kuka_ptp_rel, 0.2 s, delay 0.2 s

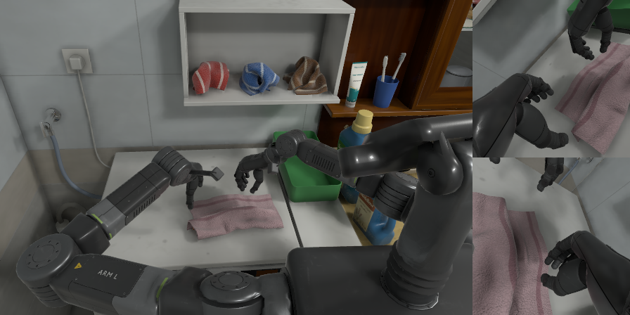R joints 79 -3 -75 47 82 -54 -20, 593 141 69, 2 4 -100, 43 90 5, 16, tips 15 32 124, 21 62 125, 4 62 125, -12 63 122, -28 65 109. L joints 64 67 -58 111 61 -61 32, 512 302 120, 9 -2 -100, -97 20 -9, 73, tips 15 -3 124, 21 -90 126, 4 -91 125, -12 -92 121, -27 -92 108. Torso joints 292. Base. Camera -252 249 786, 81 -7 -58, -6 -100 3

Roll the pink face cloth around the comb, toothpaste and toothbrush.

R: PTP_REL {A1 0.37, A2 -1.45, A3 0.22, A4 -3.20, A5 1.12, A6 -0.65, A7 -2.86}
R: GRIP(15.8)
L: PTP_REL {A1 0.03, A2 -0.05, A3 0.00, A4 0.01, A5 -0.03, A6 -0.06, A7 0.03}
L: GRIP(72.1)
